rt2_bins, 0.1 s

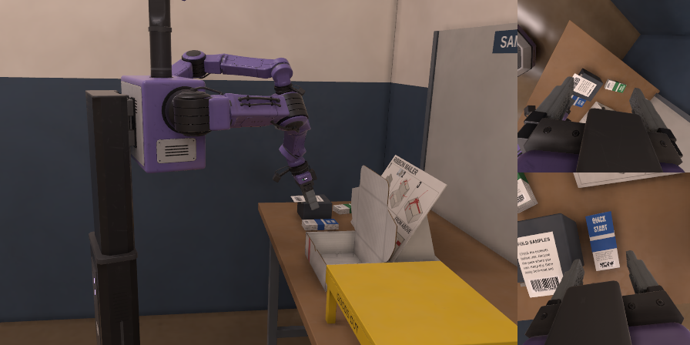R 588 11 98, 35 -11 -93, -29 -96 0, 71. L 612 250 358, 26 13 -96, 95 12 28, 94. Base. Camera -292 -1394 603, 42 88 -24, 91 -42 2

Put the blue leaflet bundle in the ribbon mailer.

0 128 128 128 128 128 128 62 128 128 128 128 128 128 0 128 128 128
